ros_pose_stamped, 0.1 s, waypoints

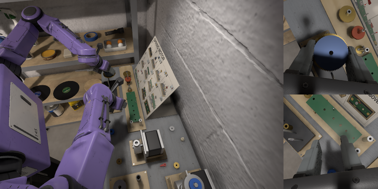R 457 -38 169, 40 30 -87, 60 -80 0, 36. L 490 214 166, 40 30 -86, 60 -80 0, 56. Base. Camera 374 -417 721, 29 54 -79, 87 -49 -2
right_pose: {position: {x: 0.4573, y: -0.0384, z: 0.1694}, orientation: {x: -0.917, y: -0.303, z: -0.245, w: 0.084}}
right_gripper: {position: 0.0360}
left_pose: {position: {x: 0.4898, y: 0.2140, z: 0.1659}, orientation: {x: -0.916, y: -0.305, z: -0.247, w: 0.082}}
left_gripper: {position: 0.0556}
base: {forward: 0.0000, left: 0.0000, turn_left: 0.000}

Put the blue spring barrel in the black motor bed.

right_pose: {position: {x: 0.4578, y: -0.0385, z: 0.1702}, orientation: {x: -0.917, y: -0.303, z: -0.247, w: 0.084}}
left_pose: {position: {x: 0.4662, y: 0.1951, z: 0.1455}, orientation: {x: -0.916, y: -0.303, z: -0.248, w: 0.081}}
left_gripper: {position: 0.0509}
base: {forward: -0.0001, left: 0.0000, turn_left: 0.000}
